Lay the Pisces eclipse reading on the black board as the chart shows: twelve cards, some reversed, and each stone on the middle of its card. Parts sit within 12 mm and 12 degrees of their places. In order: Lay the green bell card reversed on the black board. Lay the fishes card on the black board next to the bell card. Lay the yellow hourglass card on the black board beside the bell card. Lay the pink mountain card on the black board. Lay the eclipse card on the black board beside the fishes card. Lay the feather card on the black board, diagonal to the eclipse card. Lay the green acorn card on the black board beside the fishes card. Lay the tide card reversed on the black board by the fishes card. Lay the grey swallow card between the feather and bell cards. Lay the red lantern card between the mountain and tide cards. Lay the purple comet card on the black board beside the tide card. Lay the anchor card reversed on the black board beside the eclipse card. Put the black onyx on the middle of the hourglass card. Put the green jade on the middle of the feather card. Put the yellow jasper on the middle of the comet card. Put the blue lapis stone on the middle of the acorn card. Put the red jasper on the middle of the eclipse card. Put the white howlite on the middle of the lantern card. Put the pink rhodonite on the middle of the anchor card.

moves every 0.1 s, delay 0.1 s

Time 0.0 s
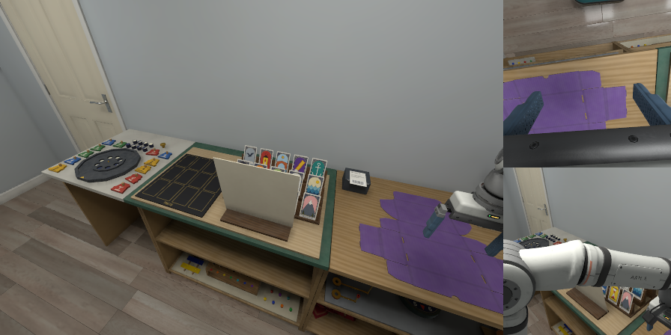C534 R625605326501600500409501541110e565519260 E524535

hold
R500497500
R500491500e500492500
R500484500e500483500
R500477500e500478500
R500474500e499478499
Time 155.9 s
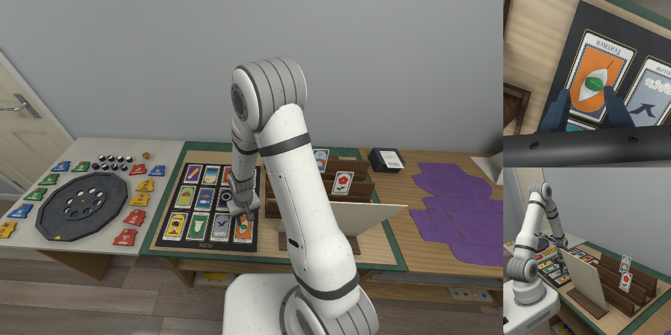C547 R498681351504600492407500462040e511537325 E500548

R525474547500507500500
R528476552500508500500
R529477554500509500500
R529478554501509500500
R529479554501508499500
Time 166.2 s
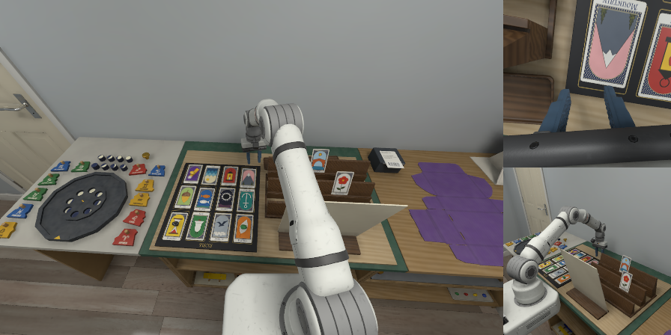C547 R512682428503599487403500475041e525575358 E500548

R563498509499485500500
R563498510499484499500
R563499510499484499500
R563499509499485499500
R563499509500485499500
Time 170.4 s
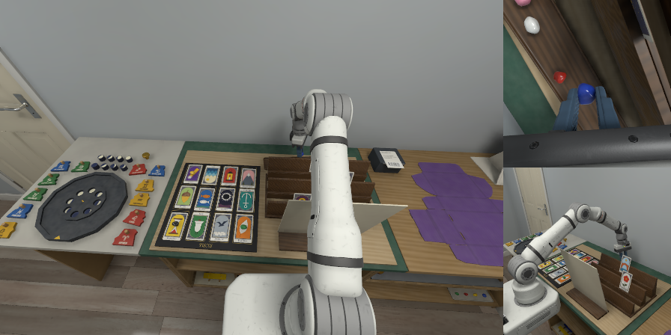C547 R556668429516598494461501408020e542561352 E500548

R450462482499495500500
R449468481500495500500
R447480481500494501500
R445494481499494501500
R443506480499494500500
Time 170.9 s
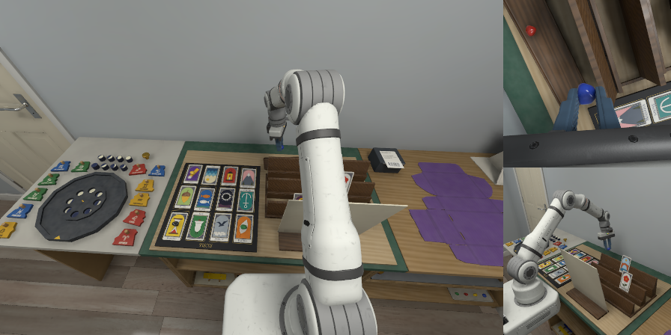C547 R528653419517598496471501404020e527548342 E500548

R441515479500494500500
R440518479500494500500
R440520479500494500500
R440520479500494501500
R441520478500493501500
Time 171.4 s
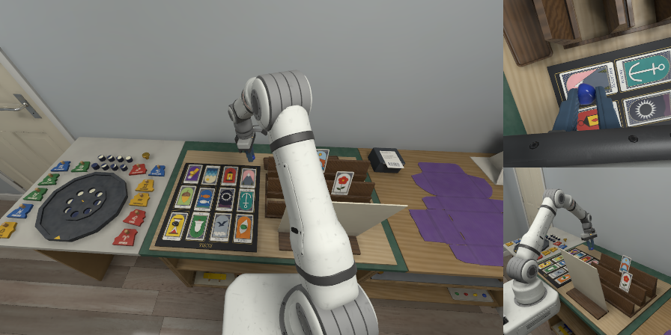C547 R496661408518598497482501402020e510550338 E500548

R441520479500493501500
R440519479500494500500
R440520479500494500500
R441520479500494500500
R441519479500494501500
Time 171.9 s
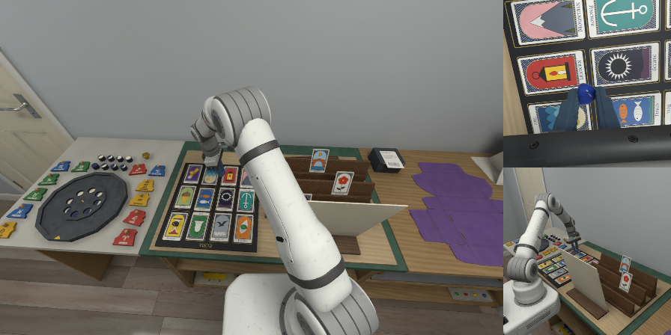C547 R463672396518598500494501400020e491559335 E500548

R440519479500493501500
R443519479500493501500
R448518481500495500500
R459514485500496500500
R472509490499497501500
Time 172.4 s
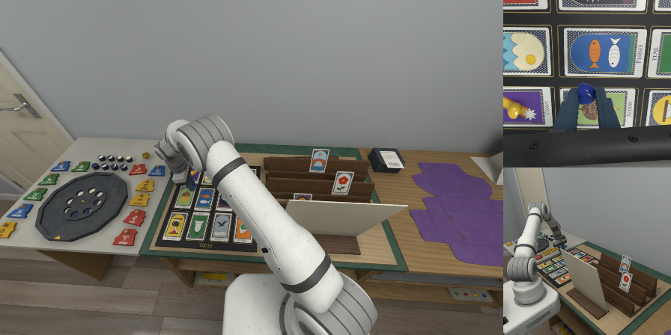C547 R433682386518598501505500400020e474572330 E500548

R484505495499498501500
R494502498
hold
hold
hold
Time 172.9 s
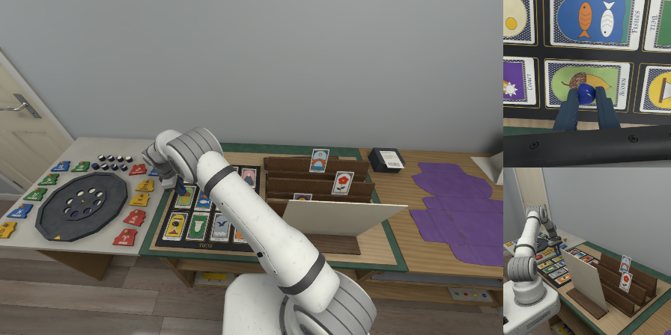C547 R427684384517598501508500400020e472575330 E500548

hold
R500504500
R500510500501500500500
R499514500
R499515500
R500512500500501500500
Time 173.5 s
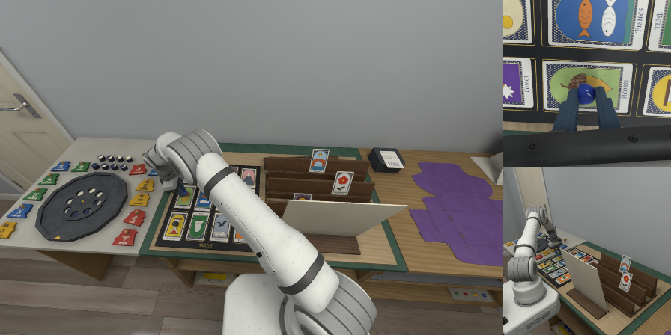C547 R427689384517598502508500400020e471578330 E500548

R500507500
R500503499
R500501499
hold
hold
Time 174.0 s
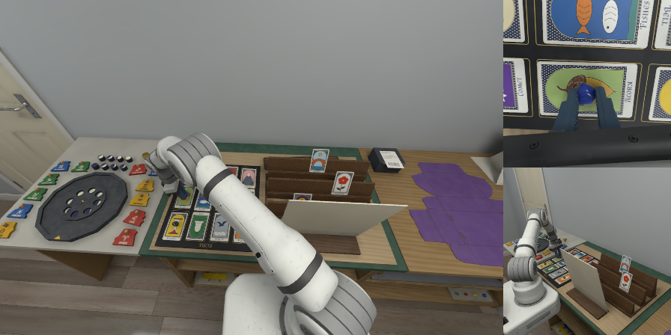C547 R427692384517598502507500400020e471580331 E500548

R500500500500500500520
hold
hold
hold
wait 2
R500498500
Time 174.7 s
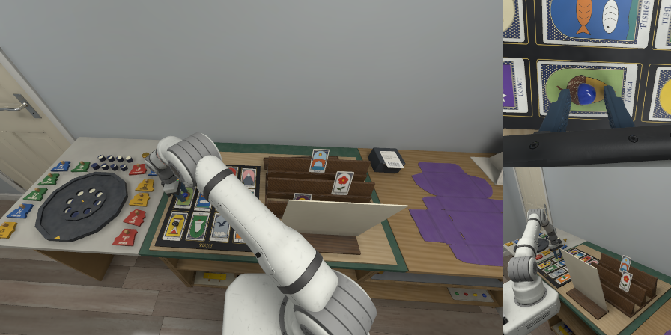C547 R427692384517598502507500400040e471580331 E500548

R500494500
R503488501
R506483503500502500500
R515482510500506501500
R527486518500510501500
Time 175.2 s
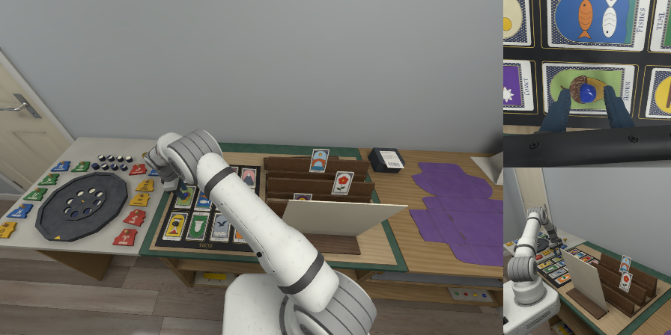C547 R429686385517598501505500400040e474575331 E500548

R539491527500514501500
R548496532500518502500
R552498536500520502500
R554500536500520501500
R555500535501520501500
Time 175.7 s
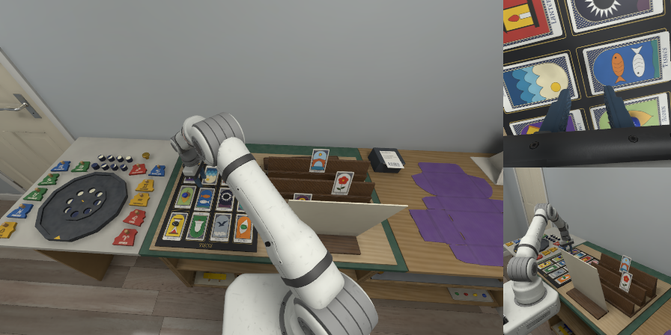C547 R452683401514599496474500403040e489571342 E500548

R556500534501520502500
R557498531501521502500
R558498528501522501500
R559498526501523501500
R560498525502523501500
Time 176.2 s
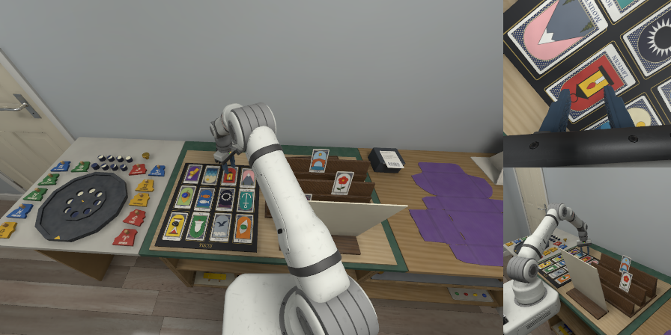C547 R483683418508599493438500421040e508571351 E500548

R560497525502523501500
R560497525502523501500
R561497524502523501500
R561498523502523501500
R561498520502523501500
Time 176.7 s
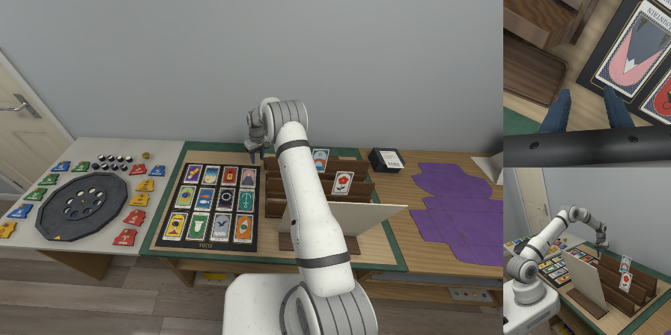C547 R517681431503600494411500455040e528574357 E500548

R563499516502524500500
R564499513503524500500
R565499510503524500500
R562499508502524500500
R557500507502522499500
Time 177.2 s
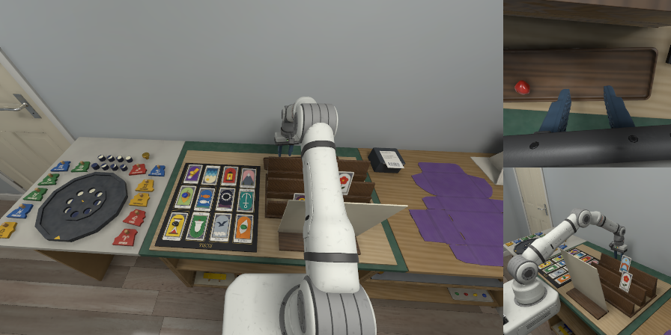C547 R551681439499600498400499499040e547577359 E500548

R546500506502518499500
R531499504501512499500
R517499502501506500500
hold
R501500500500501500500
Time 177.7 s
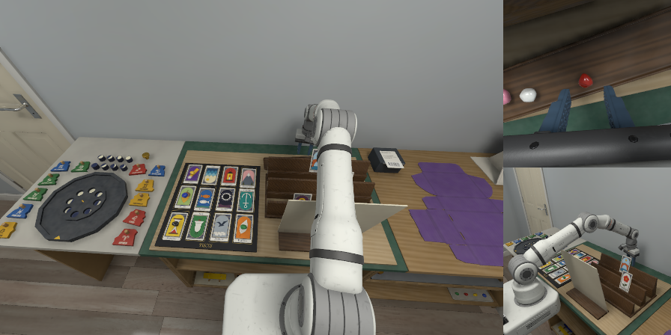C547 R570681441499600500403499523040e555580359 E500548

hold
hold
R500506499500499499494
R500512499
R499517499
